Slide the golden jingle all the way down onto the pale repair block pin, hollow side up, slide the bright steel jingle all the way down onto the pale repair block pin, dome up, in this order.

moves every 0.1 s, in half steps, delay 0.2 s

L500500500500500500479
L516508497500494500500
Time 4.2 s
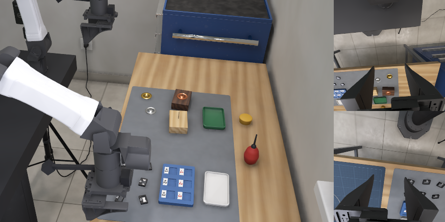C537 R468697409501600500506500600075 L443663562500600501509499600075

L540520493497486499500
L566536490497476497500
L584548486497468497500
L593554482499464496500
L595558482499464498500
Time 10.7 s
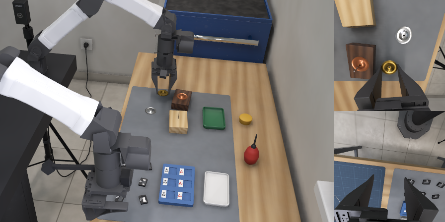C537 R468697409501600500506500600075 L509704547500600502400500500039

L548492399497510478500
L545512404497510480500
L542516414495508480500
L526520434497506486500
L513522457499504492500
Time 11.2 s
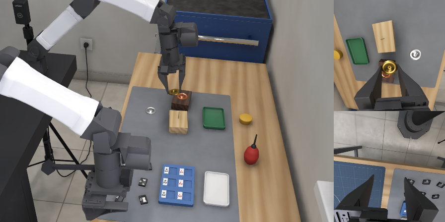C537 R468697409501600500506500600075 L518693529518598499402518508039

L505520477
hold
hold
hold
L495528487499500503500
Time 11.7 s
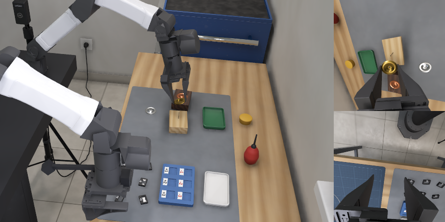C537 R468697409501600500506500600075 L523694517528596495405528511039

L493536475495500504500
L494540470495500504500
L495536474495500504500
L497530480
L497526484497500503500
hold
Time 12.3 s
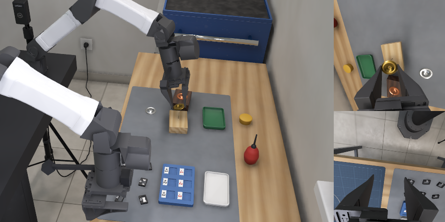C537 R468697409501600500506500600075 L522698513527596492405528511039

hold
L495518491
hold
hold
hold
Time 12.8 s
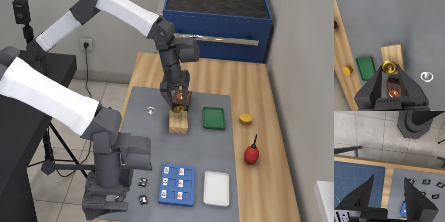C537 R468697409501600500506500600075 L522699512527596491405528511039

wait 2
L498518494498494505500
L499516496496490506500
L497518497496490506500
L494522494498496507500
L492530496
L493530498498498507500
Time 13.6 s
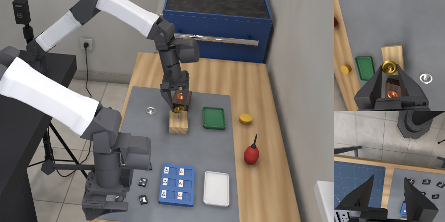C537 R468697409501600500506500600075 L523699512527596491404527506039

L492524496500500506500
hold
hold
hold
L493526498506502511500
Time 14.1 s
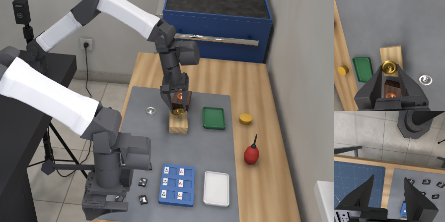C537 R468697409501600500506500600075 L522701512525596491404526506039

L491534499512506515500
L491538499513508519500
L493534498513508519500
L493530498510506516500
L493524498508506510500
hold
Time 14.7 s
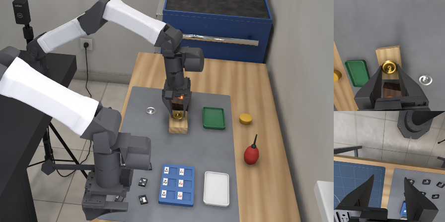C537 R468697409501600500506500600075 L522706512516599497402516510039

L493522498505504507500
hold
hold
L492520501503504503510
hold
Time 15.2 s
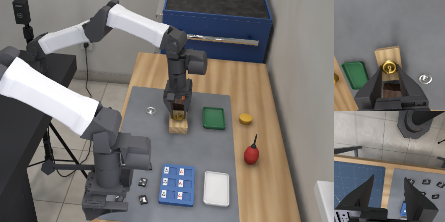C537 R468697409501600500506500600075 L522706512512599498401512512039

L485524501
L485524501505502507500
L486516503
L491480503500500500500
L492440507497500497505
L477418519500500500500
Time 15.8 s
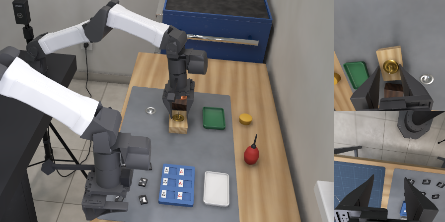C537 R468697409501600500506500600075 L523706512513599498402514512049

L463416534504500505500
L452432551504500505500
L441460561504500505500
L428490567505500507500
L427510563505500507500
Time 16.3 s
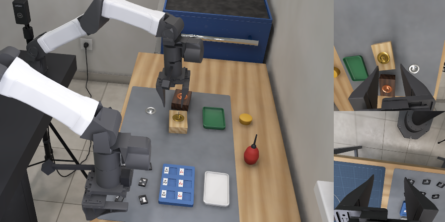C537 R468697409501600500506500600075 L516695517509600499401509512054

L439534549505500507500
L457550534505502507500
L474558522505502507500
L481554517505500507500
L489538512
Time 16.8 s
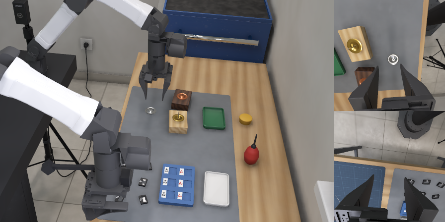C537 R468697409501600500506500600075 L502700528502600502401502511054

L493528511
hold
hold
L494536508500500506500
L494552508
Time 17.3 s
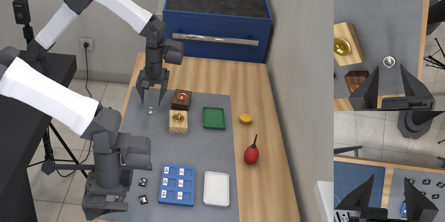C537 R468697409501600500506500600075 L499707530500600504401500512054

L494554508500500506500
L496542506
L498532505
L497528503
L495524504
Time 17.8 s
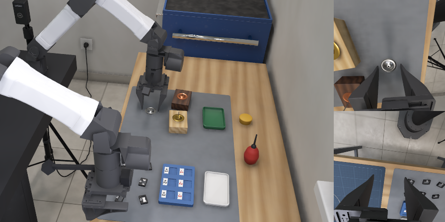C537 R468697409501600500506500600075 L499714531498600504401497511054

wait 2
L495524504499502503497
hold
L493524505499500504497
hold
L491524503501500504497
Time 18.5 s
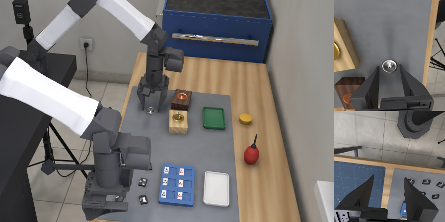C537 R468697409501600500506500600075 L499714531499600503401498512050

hold
L489524506502500506497
hold
L489524506500500506497
hold
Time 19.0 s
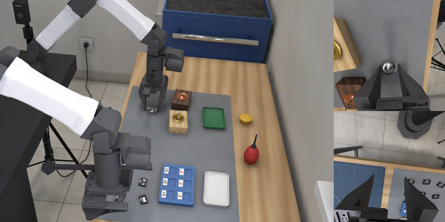C537 R468697409501600500506500600075 L499714530499600503401499512042

L489524504502500506497
hold
hold
L487524506502500506496
L489524506502500506508
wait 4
L497488497501500502500
L505452490497500499500
L511422490497500492500
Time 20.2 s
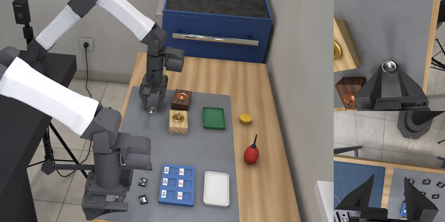C537 R468697409501600500506500600075 L500714530499600502401499512039

L521400486494502483500
L536388477494500477500
L555398468493500473500
L573440460493500475500
L583480459497500478500
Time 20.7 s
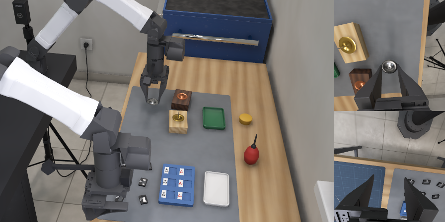C537 R468697409501600500506500600075 L501701529503600501401503512039

L583508459497500480500
L571522461498500482500
L549520470497500486500
L535514477499500490500
L521508486
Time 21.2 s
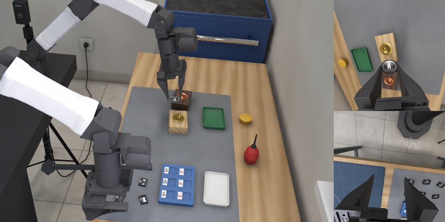C537 R468697409501600500506500600075 L518694521522598497403522512039

L514504491499500496500
hold
hold
L503520484496500501500
L498532475494500502500
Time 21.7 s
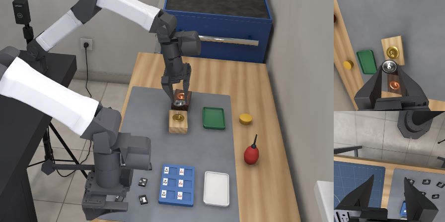C537 R468697409501600500506500600075 L523695518526596495404527512039

L496534470492500503500
L495534472
L495530479495500504500
L494528483
hold
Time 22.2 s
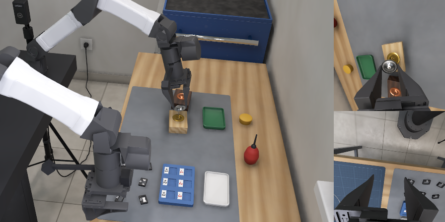C537 R468697409501600500506500600075 L523698513527596492405528511039

L494522489
hold
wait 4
L496520495498498505500
L495520498
L494520496498498507500
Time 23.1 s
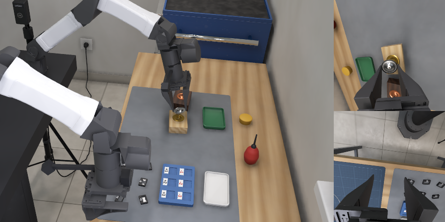C537 R468697409501600500506500600075 L523699512526596491404527511039

L492526496
L493528498498498507500
L494528500500498506500
hold
hold
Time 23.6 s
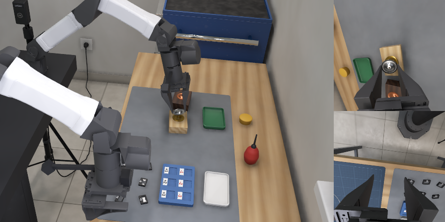C537 R468697409501600500506500600075 L522701513524597490404525510039

L496524501
hold
hold
L500498500498498501500
L504474499496498495500
L502472495
L502472495
hold
L506472498
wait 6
L503472497
hold
hold
hold
hold
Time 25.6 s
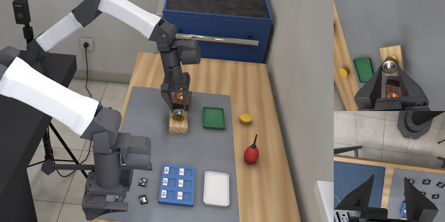C537 R468697409501600500506500600075 L522700512525596490404526510039

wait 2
L504478499497496497500
L506482500497492497500
L502498499498492501500
L498516501499496504500
L494526502502498506500
L494530500
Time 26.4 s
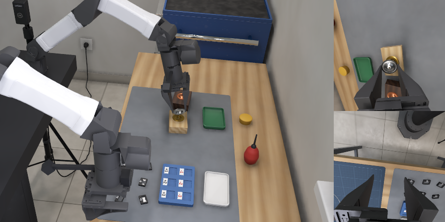C537 R468697409501600500506500600075 L523700513525596490403525506039

L496530506
hold
hold
hold
L494528502502498506500
hold
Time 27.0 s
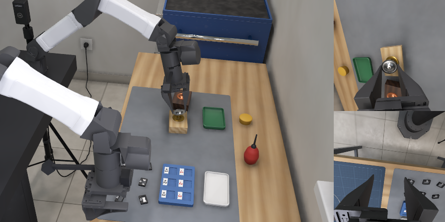C537 R468697409501600500506500600075 L523701512524596490403525507039

L496524506
hold
hold
L494524500505502509500
L491528499511506513500
L494530500514506516500
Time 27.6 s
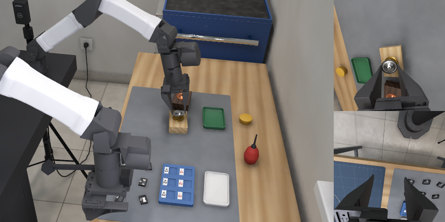C537 R468697409501600500506500600075 L522702512523597491403524507039

L494528500514506516500
L494524500511506513500
L493520498508506510500
hold
L495518498504502505500
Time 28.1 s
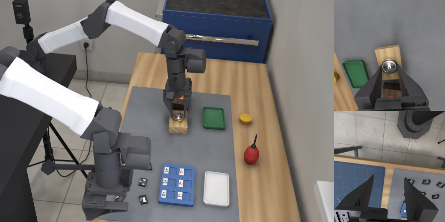C537 R468697409501600500506500600075 L522706513513599498402514511039

hold
hold
L496518499503502503510
L496518499503502503509
hold
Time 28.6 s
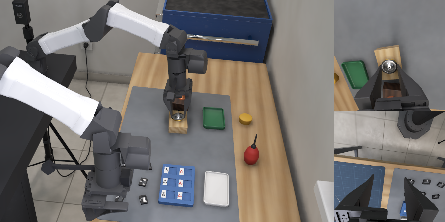C537 R468697409501600500506500600075 L522706512512599498401512512039

hold
L496510499
L497474499499502498500
L500434500495502493500
L493400505495500491500
L483378512497500491527
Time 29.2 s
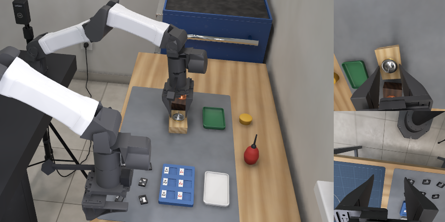C537 R468697409501600500506500600075 L522705513512599498401512512048

L462386526499500492500
L440410535503500497500
L420440538503500501500
L421454534500500500500
L429466529499500503500
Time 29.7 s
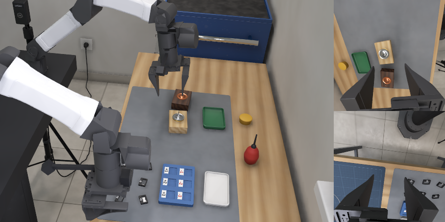C537 R468697409501600500506500600075 L513684517515599497402515512075

L452472521
L477480512
hold
L497488503
hold
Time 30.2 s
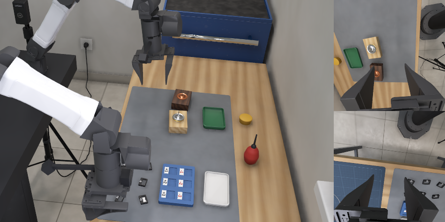C537 R468697409501600500506500600075 L501680521513599498401513511075

hold
hold
hold
hold
hold
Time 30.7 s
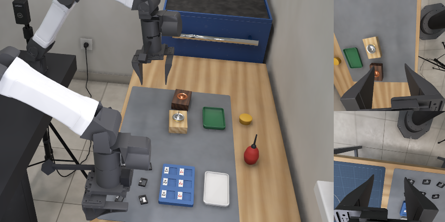C537 R468697409501600500506500600075 L501680522513599498401513511075

hold
hold
hold
hold
hold
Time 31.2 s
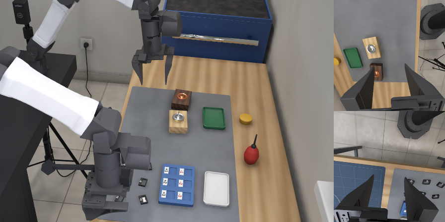C537 R468697409501600500506500600075 L501680522513599498401513511075

done
